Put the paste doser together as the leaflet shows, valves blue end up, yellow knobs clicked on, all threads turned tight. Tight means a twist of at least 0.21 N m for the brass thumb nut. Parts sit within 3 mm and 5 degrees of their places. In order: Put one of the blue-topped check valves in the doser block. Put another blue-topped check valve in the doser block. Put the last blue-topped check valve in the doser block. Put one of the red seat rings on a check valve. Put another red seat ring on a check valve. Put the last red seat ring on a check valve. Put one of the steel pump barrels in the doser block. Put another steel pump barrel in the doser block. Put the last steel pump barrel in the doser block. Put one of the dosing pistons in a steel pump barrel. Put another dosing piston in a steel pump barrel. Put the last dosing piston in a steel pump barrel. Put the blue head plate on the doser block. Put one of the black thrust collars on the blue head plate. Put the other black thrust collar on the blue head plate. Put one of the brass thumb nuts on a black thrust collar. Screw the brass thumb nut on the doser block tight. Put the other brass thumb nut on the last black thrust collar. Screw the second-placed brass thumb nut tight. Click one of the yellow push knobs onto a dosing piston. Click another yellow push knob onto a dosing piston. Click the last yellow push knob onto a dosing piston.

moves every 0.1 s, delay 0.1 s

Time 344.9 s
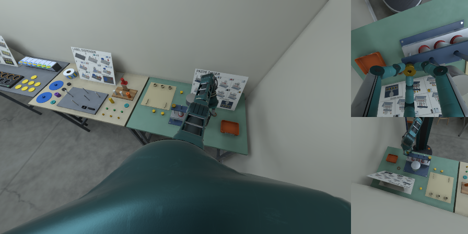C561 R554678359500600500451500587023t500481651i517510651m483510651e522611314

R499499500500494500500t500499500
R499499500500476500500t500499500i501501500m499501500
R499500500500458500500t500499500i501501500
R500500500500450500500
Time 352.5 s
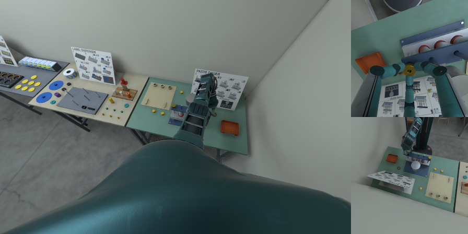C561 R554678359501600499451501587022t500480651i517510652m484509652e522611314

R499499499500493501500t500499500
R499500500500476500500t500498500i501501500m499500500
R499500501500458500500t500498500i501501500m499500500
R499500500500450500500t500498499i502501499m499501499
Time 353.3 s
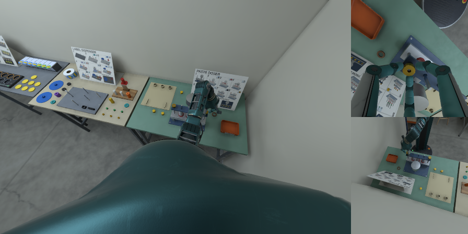C561 R554678360500600500400500501031t500475651i521512651m480511652e516629300

R501500500501449500500i501501500
R500500500501449500500t500499501i501501501
R500500499500453500500m499501500
R501500499500470500500
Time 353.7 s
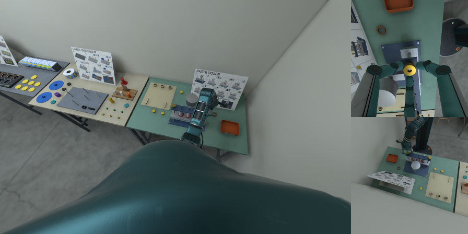C561 R554678360500600500428500431033t500475652i522513652m479512653e515636290

R501500500
R500501500501499500500
hold
hold
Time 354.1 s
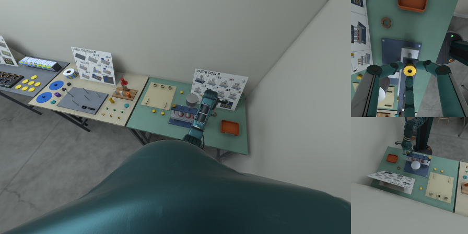C561 R554678360500600500441501419034t500475652i522513653m478513653e516637287

R500499500500501500500t500502500i497498500m503499500
R500500500500502500500t500504500i495497500m504497500
R500500500499503500500t500504500
R500500500499503500500t500504500i498499500m505497500
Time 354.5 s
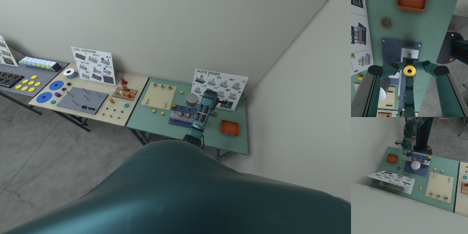C561 R554678360500600500440501420028t500477652i520511653m481511653e516637287

R500500500500503500500t500500501m501499499
R500500500500506500500t500509496i486492493m513493493
R500501500500523500500t500517491i476486486m522487486
R500500500500541500500t500519490i476486485m523487486
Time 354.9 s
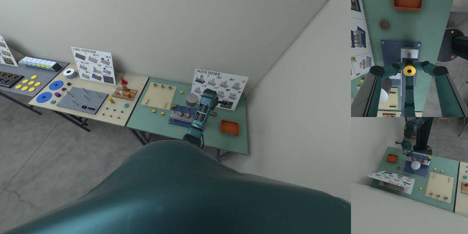C561 R554678360500600500431500427024t500479652i518510652m483510652e516637288

R499500500500549500500i475486484m524486485
R499500500500551500500t500521489i473484482m527485482
R499499500500551500500t500523487i470483479m529483480
R500499500499551500500t500524486i469482478m530483478
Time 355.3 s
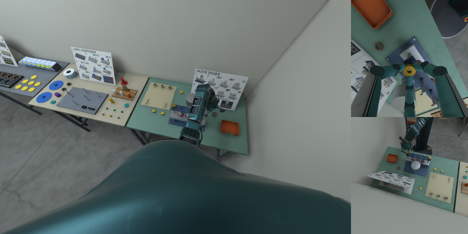C561 R554679359500600501400500493023t500480652i517510652m483510652e515633295

R500499500499551500500
R499499500499551500500
R500499500500551500500
R500499500500547500500
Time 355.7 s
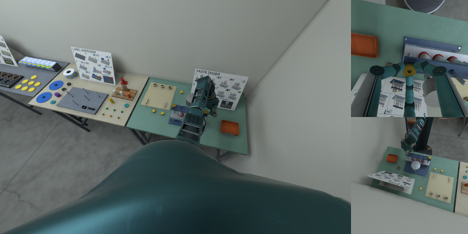C561 R554679359500600500424500565022t500480651i517510652m483510651e518621307

R500499500499529500500
hold
R499498499500501500500t500518491i475486484m524486485
Rt500516492i478487486m522487487
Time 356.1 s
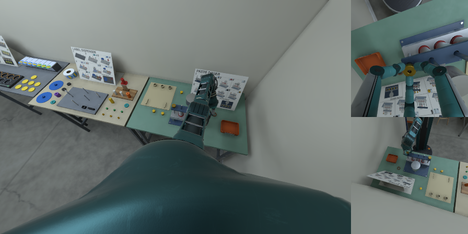C561 R554679359500600499451501587022t500480651i517510652m483510651e523610314

hold
Rt500519490i475485484m525485484
Rt500516493i479488488m521488488
R500499500500499500500t500505498i493496497m507496497
R500499500500498500500t500499500i501500500m499500500
R500499500500497500500t500499500m499501500
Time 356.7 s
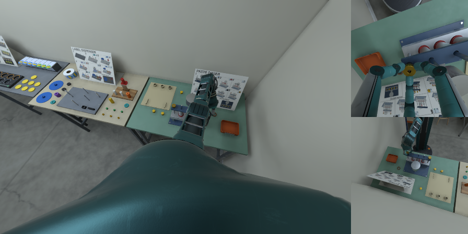C561 R554679359500600499451500587024t500479652i517510652m483510652e522611314

R499500500500493500500t500499500i501501500m499501500
R499500500501476500500t500498499i501501499m499501499
R500500500501458500500
R500500499500450500500m499501500
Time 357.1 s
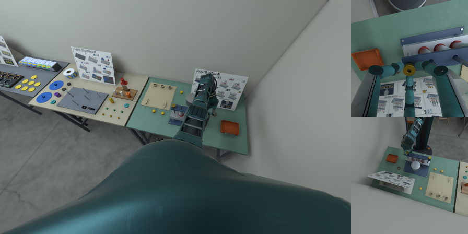C561 R554678360500600500436500577029t500477652i519511652m481511652e520615311

R499500499500449499500
R499501499500449499500i501501500m499501500
R500501499500449500500t500500501i502501501
R501500500500449500500
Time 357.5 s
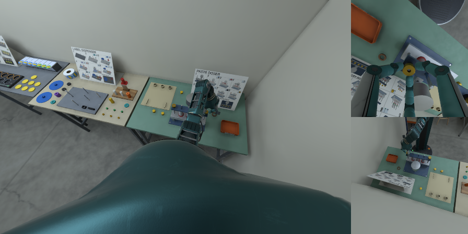C561 R554678360500600500401500511031t500476651i520512652m480512652e516629300

R501500500500449500500m499501501
R500500499501448500500t500499500
R500500499501452500500
R500500499501471500500
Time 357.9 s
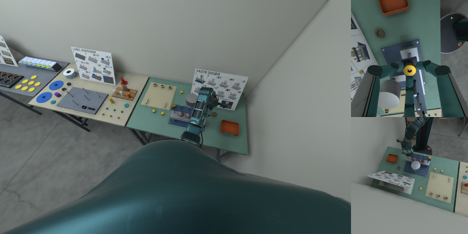C561 R554678360500600500422500437033t500476652i522512653m478513652e515636290

R501500500500490500500
Rt500499501
hold
Rt500502500i497498500m503498500
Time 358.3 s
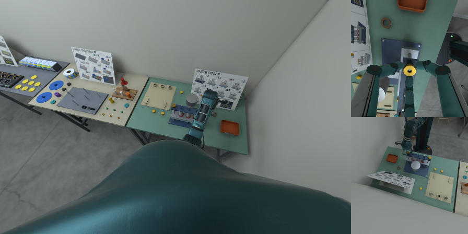C561 R554678360501600500442500419034t500475652i522512653m478513653e516637288

R500500499500502500500t500505500i495497500m505497500
R500500499500503500500t500505500
R499500500500503500500t500505500i499500500m505497500
R499500500500502500500t500505498i493496497m507496497
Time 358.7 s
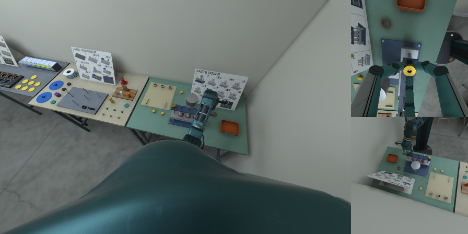C561 R554678360500600500440500420028t500478653i519511653m481511653e516637288

R500501500500502500500t500514493i480489489m519489489
R500501500500506500500t500519490i474485484m524486484
R500500500500524500500m523487485
R500500500500542500500i476486485
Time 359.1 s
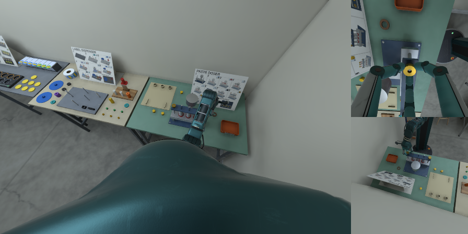C561 R554679360500600500435500424024t500480652i518510652m483510652e516637288

R499500500500549500500t500519490i475486484m524486484
R499500500500550500500t500521489i472484482m527485482
R499500500499551500500t500524487i470482479m530483479
R499499500499551500500t500525486i468482477m531482477
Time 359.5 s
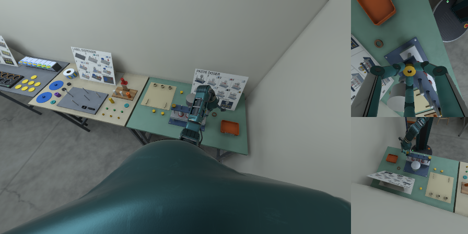C561 R554679359500600501401500483023t500480652i517510652m483510652e515633295

R499499500500551500500
R499499500500550500500
R500499500500550500500
R500499500499547500500
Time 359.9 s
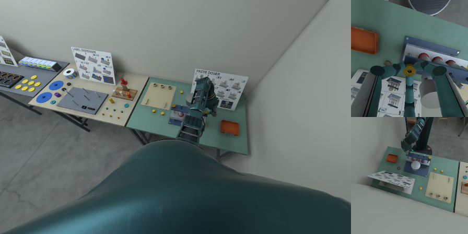C561 R554679359500600501413500549023t500480652i517510652m483510652e518622307

R500499500499530500500
hold
hold
hold
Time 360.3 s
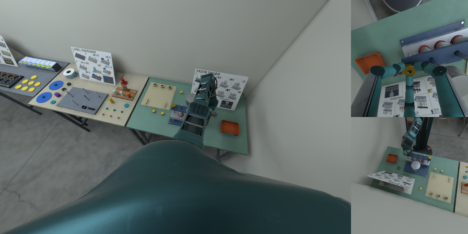C561 R554679359500600499452501588023t500480652i517510652m483510652e522611314

hold
hold
R499498500
hold
hold
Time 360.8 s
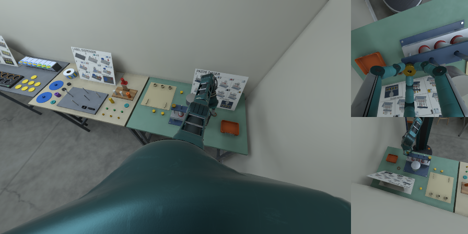C561 R554679359500600499451501587023t500480652i517510652m483510652e522611314

R499498500500499500500t500519490i475486484m524486484
R499498500500498500500t500507497i491495496m509495496
R499499500501497500500t500499500i501500500m499500500
R499499500501494500500t500499500
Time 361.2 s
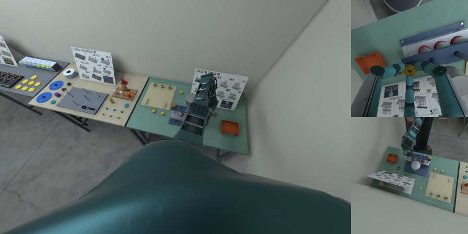C561 R554679359500600499450501587024t500480652i517510652m483510652e522611314

R499499500500477500500t500499500i501501500m499501500
R500500500500458500500t500499499i501501499m499501499
R500501500500450500500t500498499i502501499m498501499
R499500499500449500500i502501500m498501500
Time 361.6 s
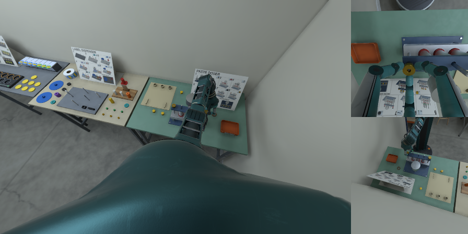C561 R554678360500600500423500564029t500476652i519511652m481511652e519619309

R500500499500449500500
R500501499500448499500
R500501499500449499500m499501500
R500500499500449500500t500500501i501501500
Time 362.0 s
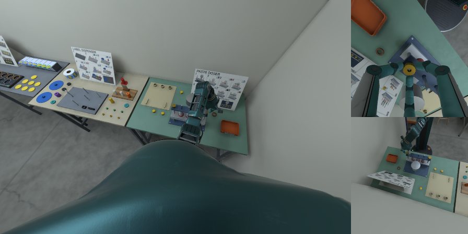C561 R554678360500600500400500491032t500475652i521512652m479512652e515631297

R500500499501449501500m499501500
R501500499501453500500
R501500500501471500500t500499500
R501500500500490500500
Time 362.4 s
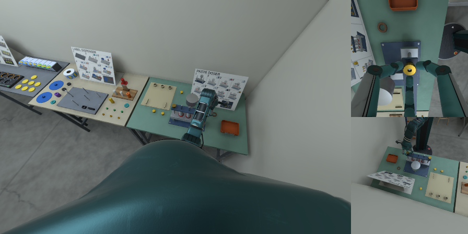C561 R554678360500600500434500425034t500475652i522513652m478513652e516637288

R500500500500498500500
hold
hold
hold
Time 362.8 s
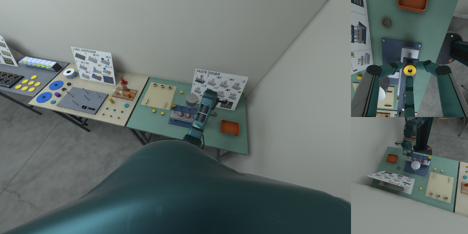C561 R554678360500600500442501419034t500474652i522513652m478513652e516637287

hold
R500501499
R500501499
hold
hold
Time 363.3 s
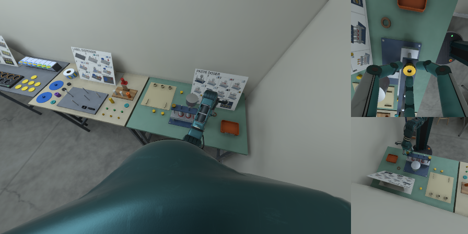C561 R554678359500600500441500419034t500474652i522513652m478513652e516637287

R500500500500501500500t500505500i496498500m504498500
R500500500500503500500
R500500500500503500500t500505500i496498500m504498500
R500500500500503500500t500499500i499499500m504498500
R500500499500503500500t500505498i494497498m505497498
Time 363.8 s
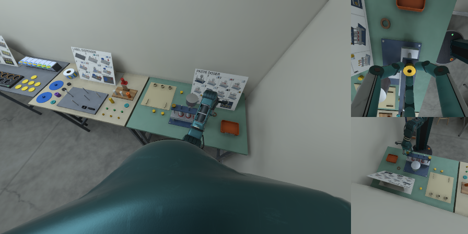C561 R554678360500600500439501421028t500478653i519511653m481511652e516637287

R500500499500506500500t500515493i482490490m517490490
R500501500499523500500t500520490i477486485m523487485
R500500500499541500500i478487487
R499500500500549500500t500519491i478487487m523487486
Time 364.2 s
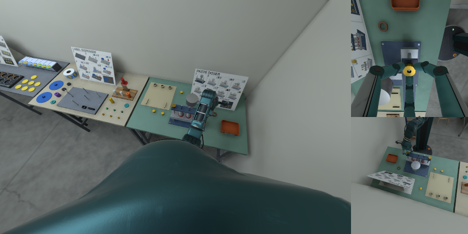C561 R554679359500600500426500433024t500479652i517510651m483510651e516637289

R499500500500551500500t500522489i475485484m526485483
R500499500500551500500t500524487i472484481m528484480
R500499500499551500500t500525486i471483479m529483479
R500499500499550500500i471483480
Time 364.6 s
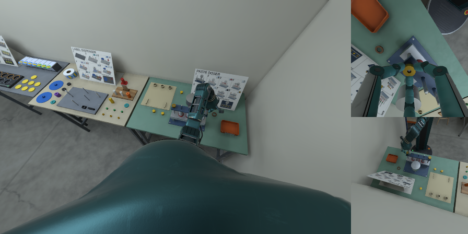C561 R554679359500600501400500503023t500480651i517510651m483510651e515631298

R500499500500550500500
R500499500500551500500
R500499499499547500500
R500499499499529500500
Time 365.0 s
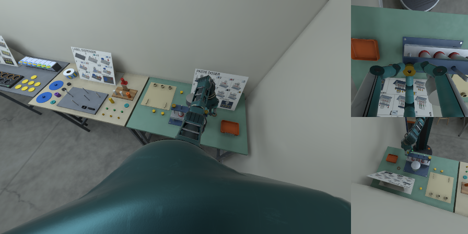C561 R554679359500600500431500572023t500480651i517510651m483510651e520618310

R500499499500510500500
hold
R500499499500500500500
R500499499
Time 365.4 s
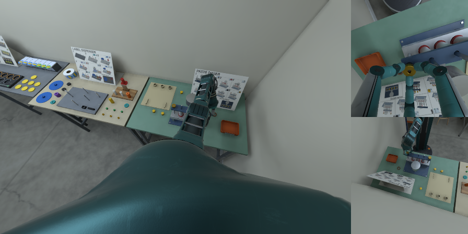C561 R554679359500600500452500587023t500480651i517510651m483510651e522611313

hold
Rt500519491i477487486m523486486
R499499499500498500500t500507497i492495496m508495496
R499499499500497500500t500499500i501500500m499500500
